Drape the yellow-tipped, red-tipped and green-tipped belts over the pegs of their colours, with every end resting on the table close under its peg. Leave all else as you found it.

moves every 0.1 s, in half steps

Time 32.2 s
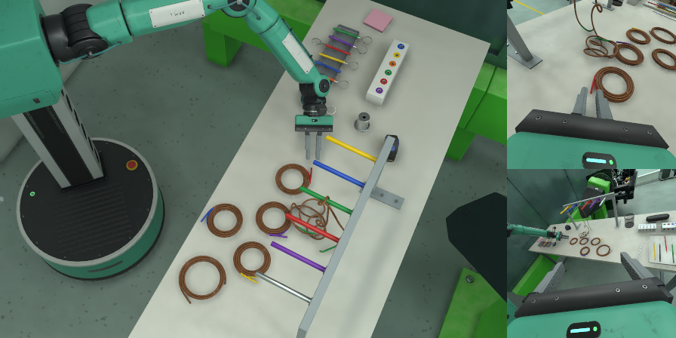C563 R361792366590543509500520402110e256842375 L538895459497559419400500504018e484791528

L497518472
L497520482
L496520491
L497518495
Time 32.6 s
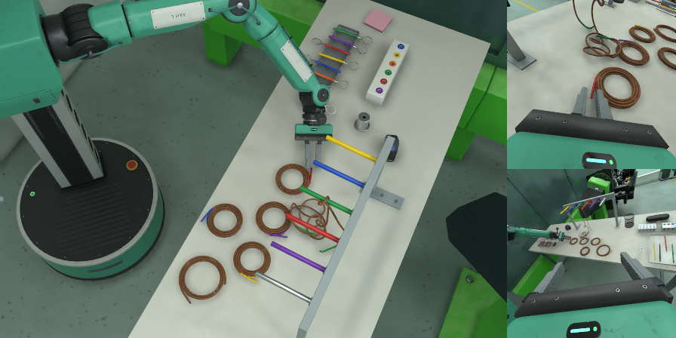C563 R361792366590543509500520402110e256842375 L538899455497559419400500504018e483798530

L498510499
hold
hold
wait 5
L494496501500500498483
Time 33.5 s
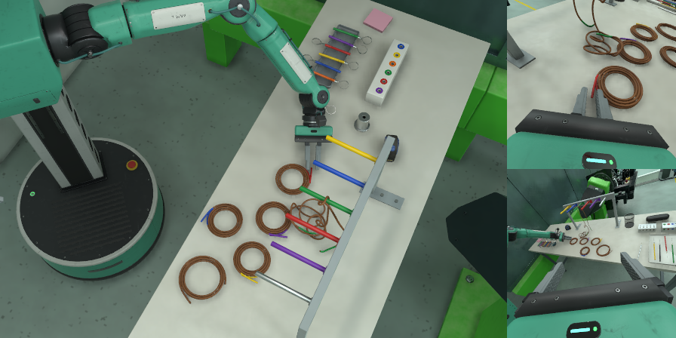C563 R361792366590543509500520402110e256842375 L538901454497559419400500504018e483800530

hold
L497496503
hold
hold
hold
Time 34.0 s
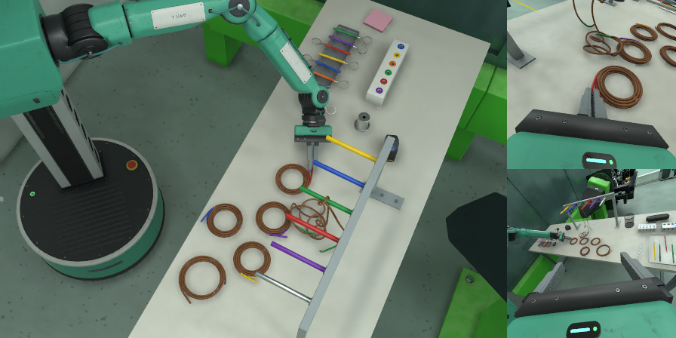C563 R361792366590543509500520402110e256842375 L538901455497558419400501504004e483800530

L491464490
L484434477500498500500
L479422468498494499500
L478428464493490498500
